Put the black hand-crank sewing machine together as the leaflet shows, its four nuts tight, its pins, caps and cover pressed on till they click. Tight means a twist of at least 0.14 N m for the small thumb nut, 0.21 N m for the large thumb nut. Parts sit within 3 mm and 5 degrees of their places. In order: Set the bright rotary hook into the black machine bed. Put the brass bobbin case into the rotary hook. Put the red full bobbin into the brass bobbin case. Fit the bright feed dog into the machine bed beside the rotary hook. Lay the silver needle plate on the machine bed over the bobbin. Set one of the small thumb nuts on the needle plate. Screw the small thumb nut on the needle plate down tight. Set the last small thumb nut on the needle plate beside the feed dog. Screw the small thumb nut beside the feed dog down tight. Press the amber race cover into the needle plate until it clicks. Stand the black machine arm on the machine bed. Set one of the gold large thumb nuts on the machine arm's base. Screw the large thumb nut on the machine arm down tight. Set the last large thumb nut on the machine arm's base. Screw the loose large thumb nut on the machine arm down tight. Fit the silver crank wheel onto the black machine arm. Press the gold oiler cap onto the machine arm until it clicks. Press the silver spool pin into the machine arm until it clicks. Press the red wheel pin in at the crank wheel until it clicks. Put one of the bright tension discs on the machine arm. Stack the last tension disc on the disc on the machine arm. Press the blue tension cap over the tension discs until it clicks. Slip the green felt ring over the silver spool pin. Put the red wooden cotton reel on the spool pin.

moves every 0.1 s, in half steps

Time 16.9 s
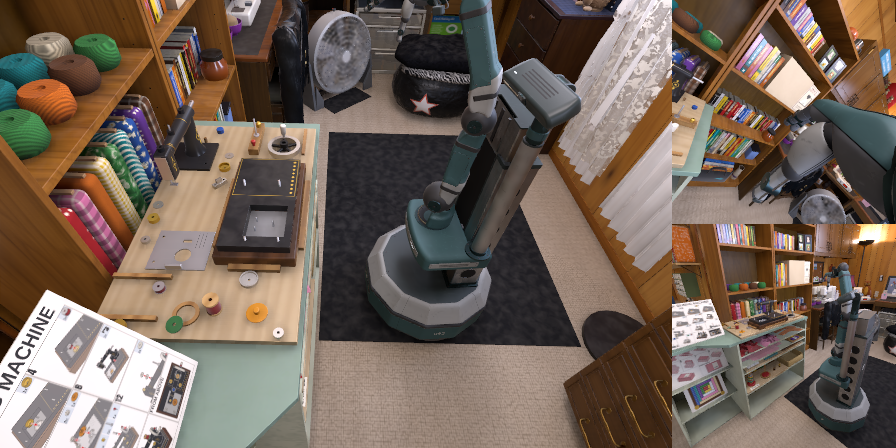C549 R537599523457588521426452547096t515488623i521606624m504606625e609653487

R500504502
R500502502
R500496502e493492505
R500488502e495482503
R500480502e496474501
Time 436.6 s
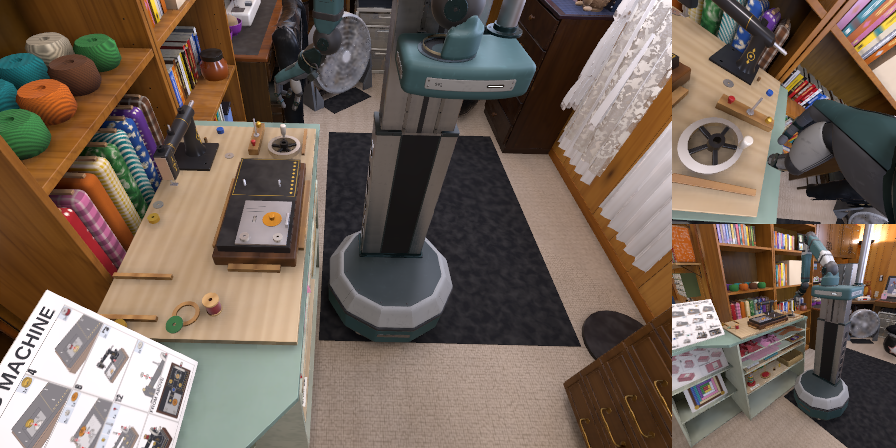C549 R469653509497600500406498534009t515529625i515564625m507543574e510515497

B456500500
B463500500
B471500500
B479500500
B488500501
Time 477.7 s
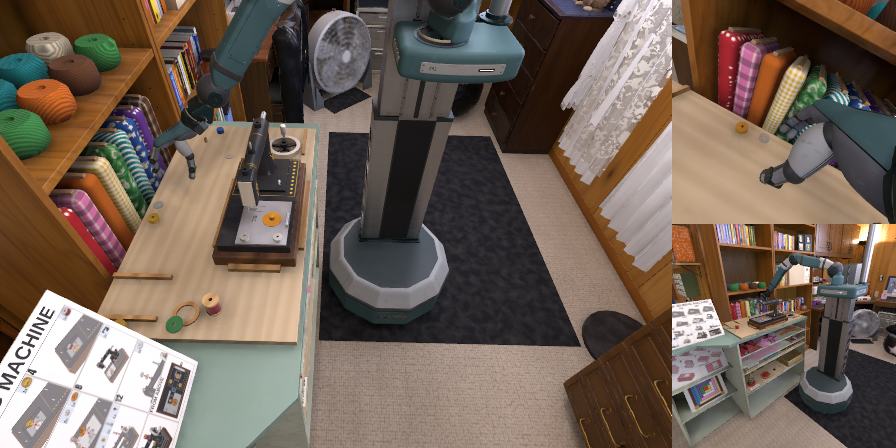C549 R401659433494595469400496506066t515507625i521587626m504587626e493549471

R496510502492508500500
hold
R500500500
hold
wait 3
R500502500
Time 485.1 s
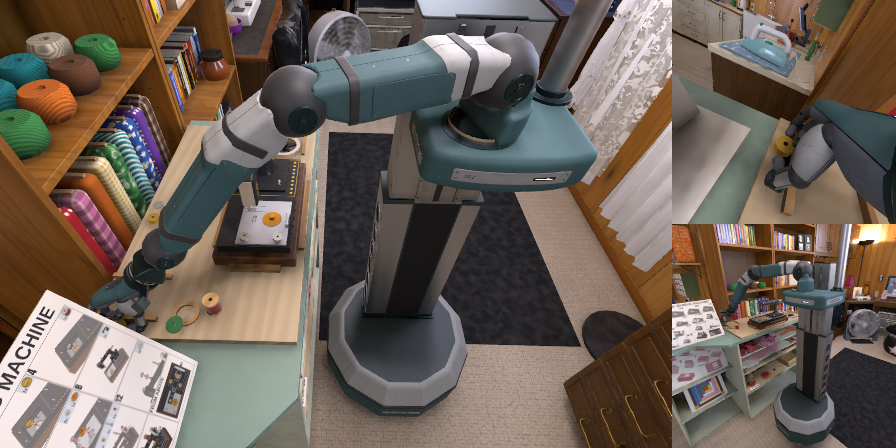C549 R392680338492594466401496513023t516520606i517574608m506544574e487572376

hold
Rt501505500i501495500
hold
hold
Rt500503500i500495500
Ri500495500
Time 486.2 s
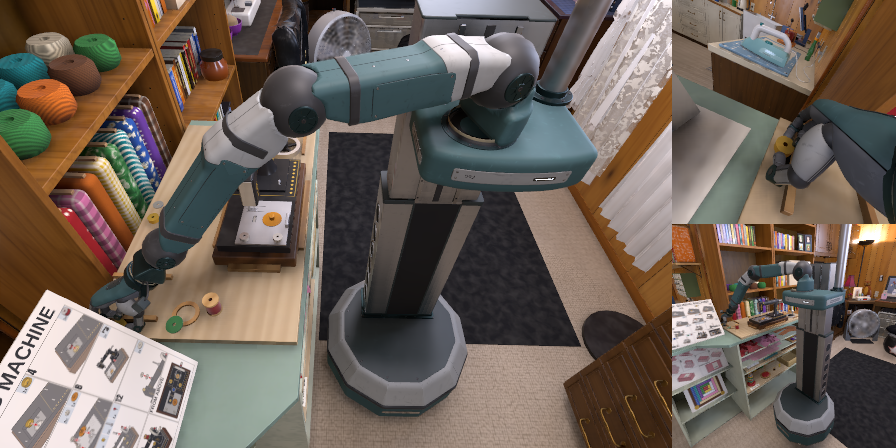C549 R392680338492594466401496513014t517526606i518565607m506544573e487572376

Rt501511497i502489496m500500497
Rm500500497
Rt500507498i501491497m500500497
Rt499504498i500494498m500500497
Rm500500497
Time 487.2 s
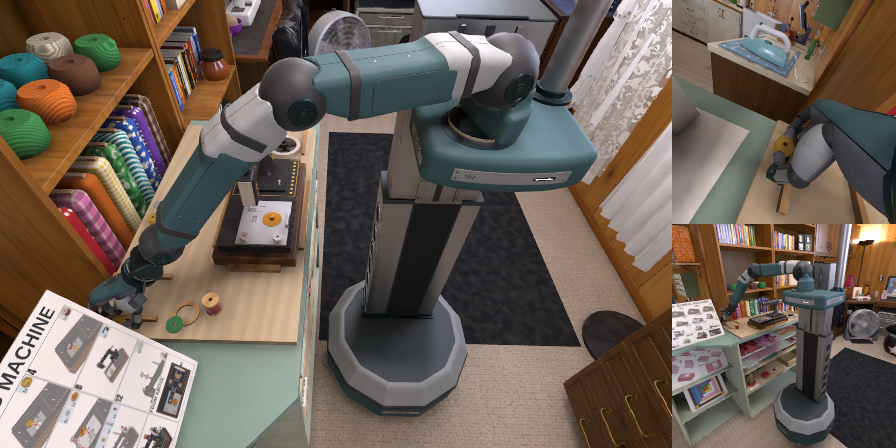C549 R393677338493594467401498513013t518527607i517565608m506544564e487569376

R501488530504500484500t499505497i501493496
R503486534503500480500t500506497i502492496
R505486538505502476500t500505498m500500499
R505488540507502470500t500506497
R507488544507504466500t499507497i501490496
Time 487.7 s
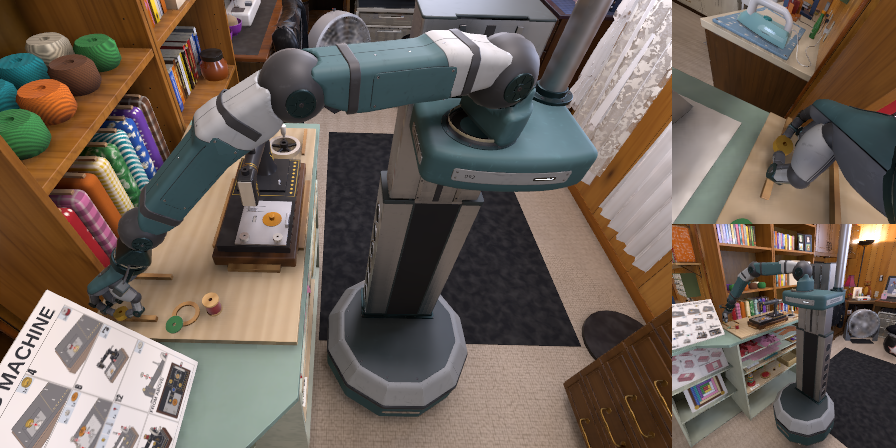C549 R395674343511595472403516516013t518527607i518565608m506545563e486567378

R507490546507504464500t499508496i501489495
R509490546507502464500t500509496
R517490548509498466500t500510495i502488494
R529488551509494466500
R539488553509488468500
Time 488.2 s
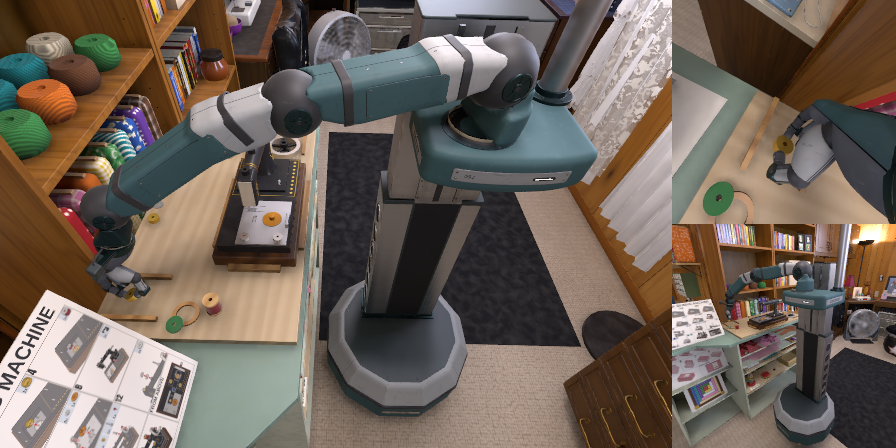C549 R399672352537591479411541520013t517527607i517565608m506545562e485577382

R545488551507480472500
R543490547505472476500
R533490541504468482500
R525492535502466488500
R517490530500464492500t499508496i502489495
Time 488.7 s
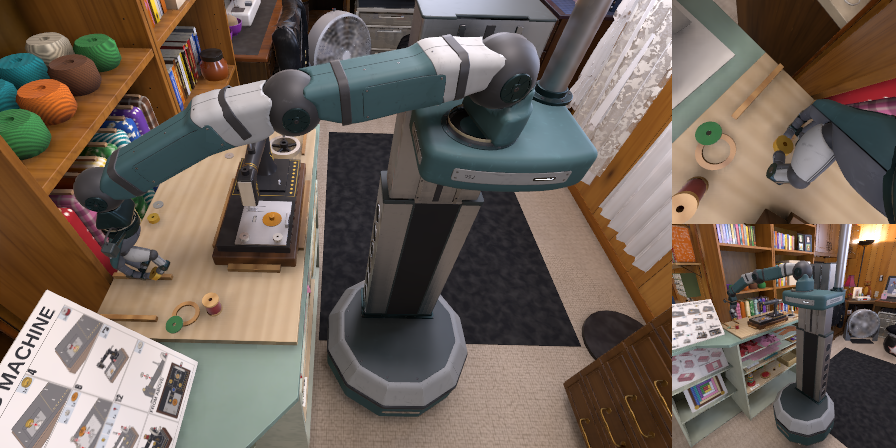C549 R409668364558582499418558503013t518527607i517565608m506545562e485578386

R513492526500464494500t499504498i501493497
R509494522498464496500t499503498i501494497
R505494520498464498500
R503492520498464498500
R503492520498464498500
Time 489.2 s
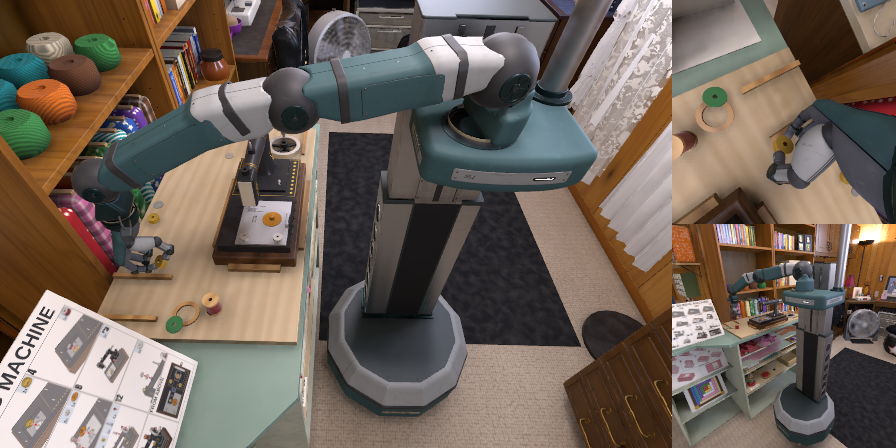C549 R410666370558580518424560477013t517527607i517565608m506545562e484578387

R503492520498464500500
R501492520498464500500
R503492520498464500500
R507494520498464498500
R511492522498464498500
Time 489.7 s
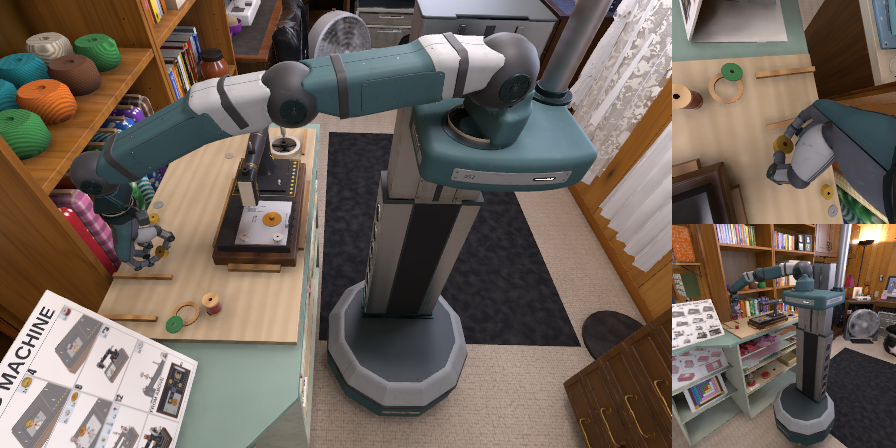C549 R410664376549579536435561454013t517527607i517565608m506545562e484576388

R515494524498464498500
R517492524498464500500t499504498i502493497
R517492524498464500500t498503498i501493497
R517492522498464500500t499504498
R517494522498464498500t499503498
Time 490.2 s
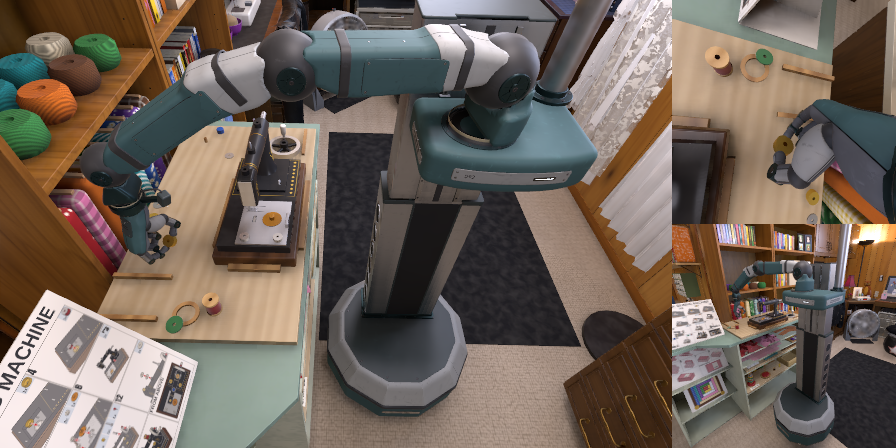C549 R413662382535579550454561435013t517527607i517565608m506545562e484564390

R517492524498464498500
R517492524498464498500
R517492524498464500500
R517492526498464500500
R515492526498464498500
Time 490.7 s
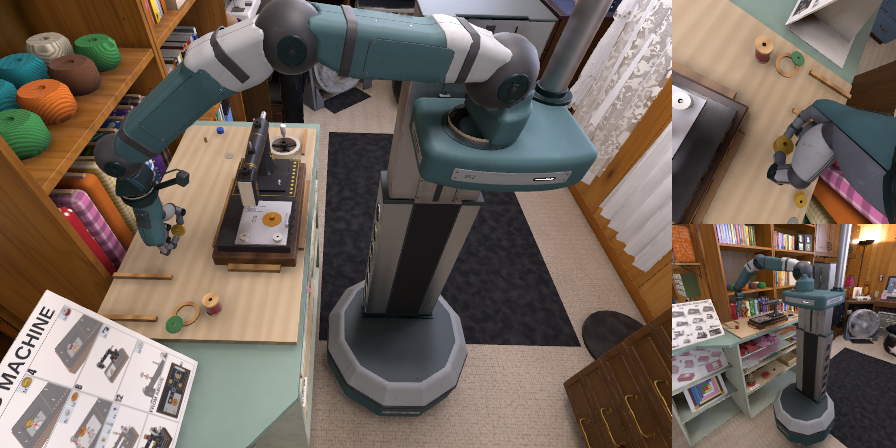C549 R416660387519579558476561425013t517527607i517565608m506545562e485554392

R515494526498464498500
R517494526498464498500
R517492526498464500500
R519492525498464500500
R517492526498464498500
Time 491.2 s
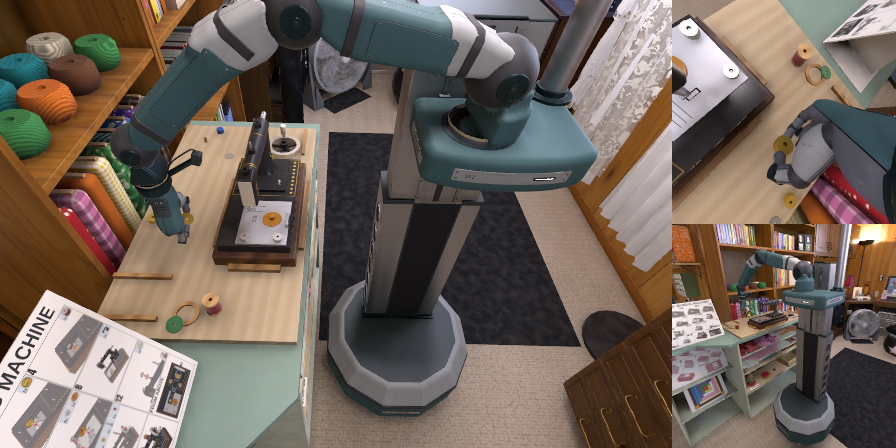C549 R419658394497579561505561421013t517527607i517565608m506545562e487546394

R517494526498464498500
R517494528498464498500
R517492528498466500500
R517492528498466500500
R517492528498464500500
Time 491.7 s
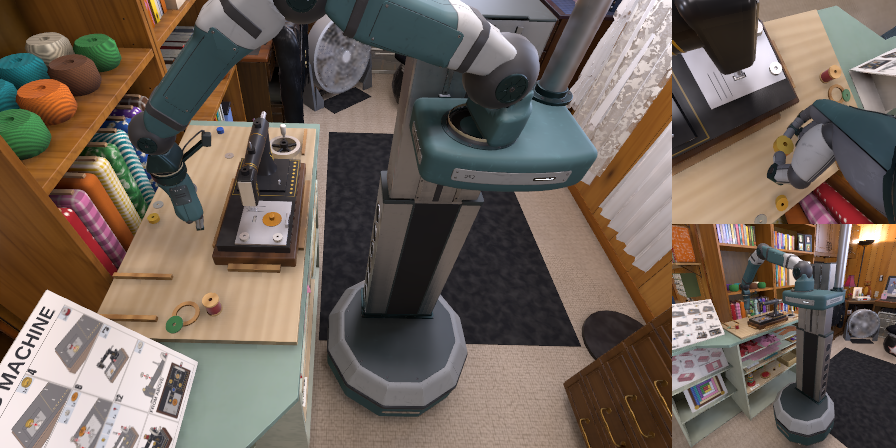C549 R422656400480579557528561426013t517527607i517565608m506545562e490539397

R515494530498464498500
R515494530498464498500
R517492530498464498500
R519490531498464496500
R519490537496466492500
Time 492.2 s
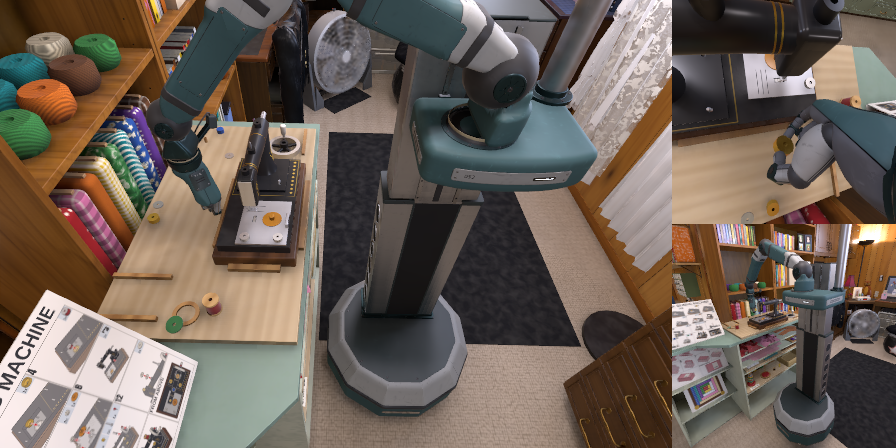C549 R426654407463580548551560439013t517527607i517565608m506545562e492533401

R519488541496468488500
R521488545494472482500
R521484547493478474500
R519484547493488470500t499504498
R515486544493498466500t499505497i501492496
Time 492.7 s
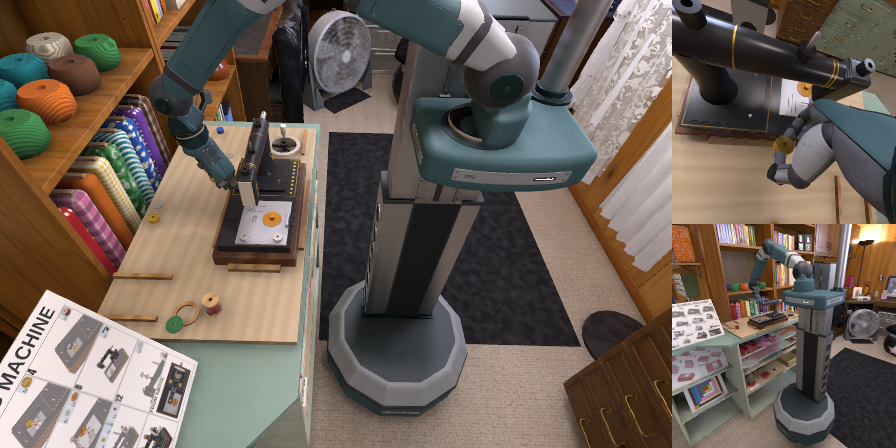C549 R432649420468588534575545453013t517527607i517565608m506545562e492534409

R511492530495502472500t500506497i502491496
R504496512498502486500t500507496i502489495
Rt500509496
R502502496t500510496i502487494
hold
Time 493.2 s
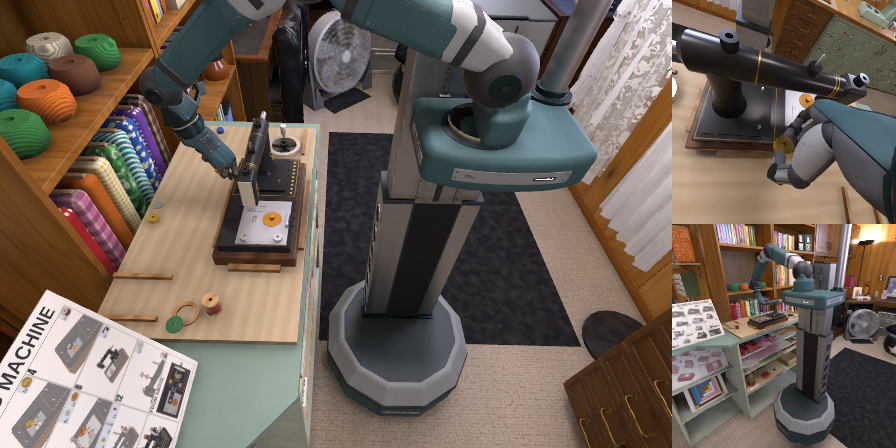C549 R434648424480592533580535451013t517527607i517565608m506545562e491538411

hold
R504498514498504486500t500510495
R509494528495506472500
R511498538495508464500
R511508538495508466500
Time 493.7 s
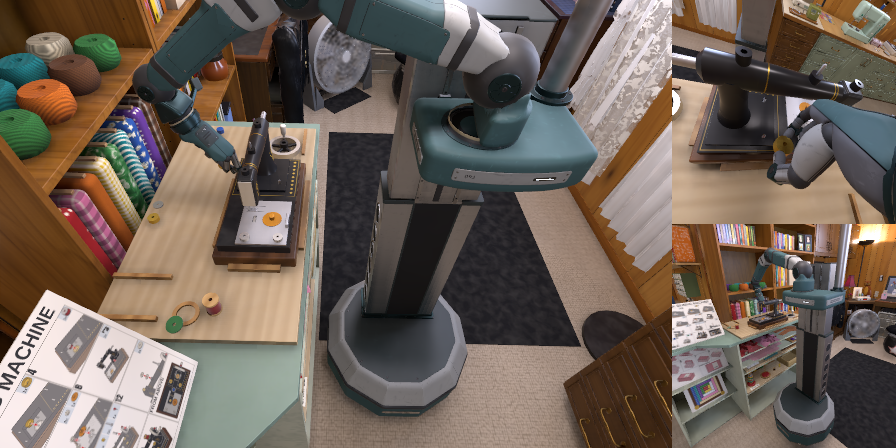C549 R436647427493595531582523448013t517527607i517565608m506545562e488547415

R513536530495508470500
R517558520497504476500
R526556509497502478500
R532538505497502480500
R530524505498500486500
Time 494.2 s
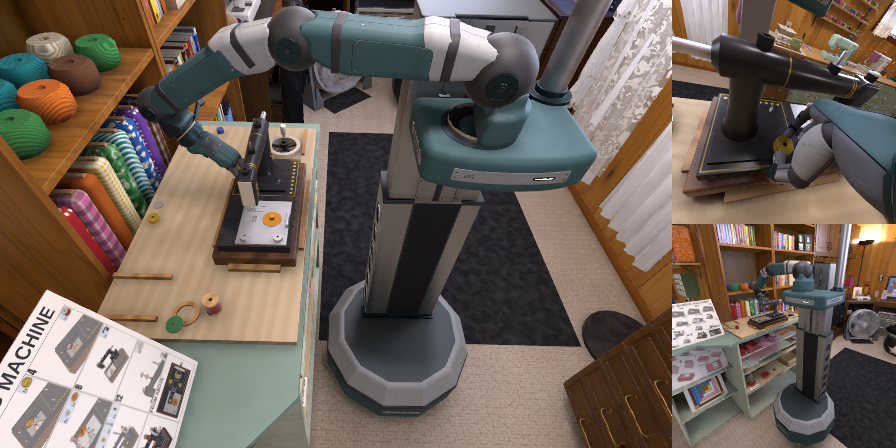C549 R443657432519594527582500443013t517527607i517565608m506545562e485568418

R522520505498500490500
Rt499508496i502489495
R502506508t499504497i502492496
Rt499503498i501494497
R502502508
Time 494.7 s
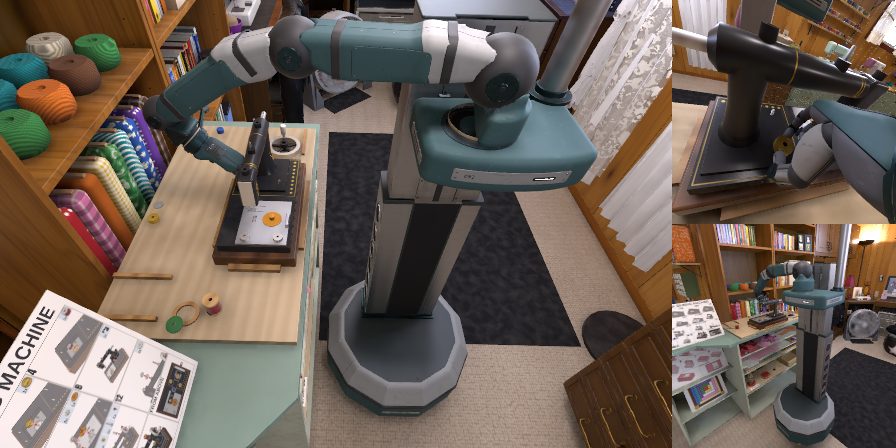C549 R446660431523594526582495443013t517527607i518565608m506545562e485571418

hold
hold
hold
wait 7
R500502508498498500500
R500502508496496500500
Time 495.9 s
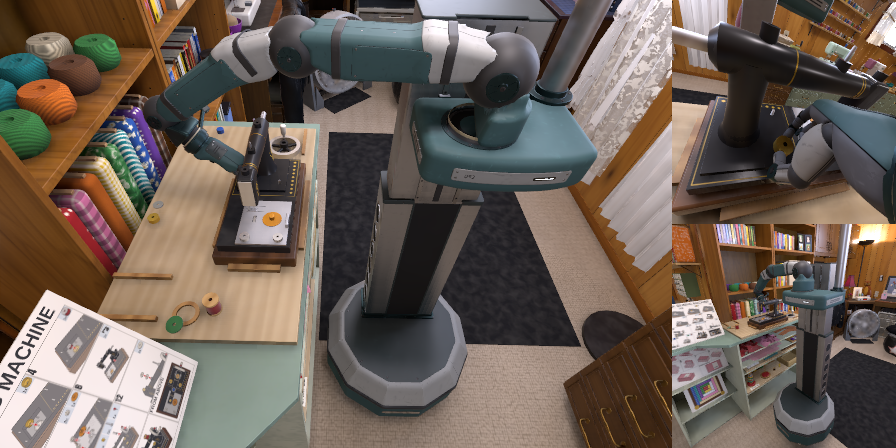C549 R446660431523594525583495444013t517527607i517565608m506545562e485571418

hold
R500502506498498502500
R500504506498498502500
R500502506498496502500
hold
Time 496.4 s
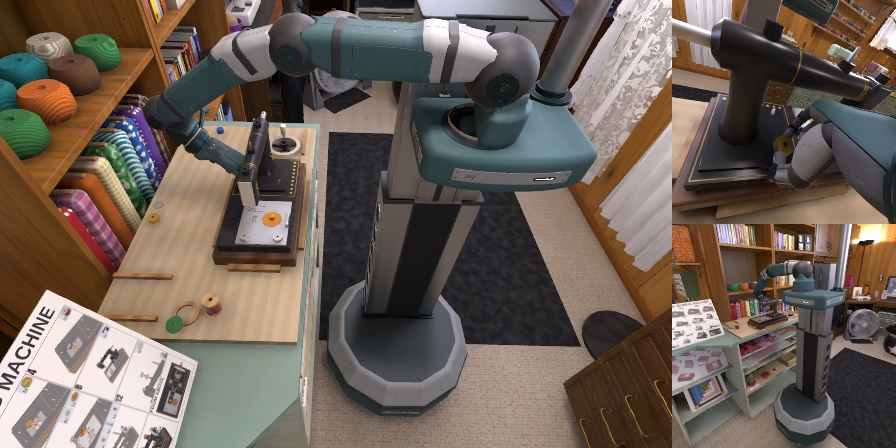C549 R446660431521595524584495446013t517527607i517565608m506545562e485570418

R500502508498498502500
R500504508498496502500
hold
R502502506498496500500
R502502506498496500500
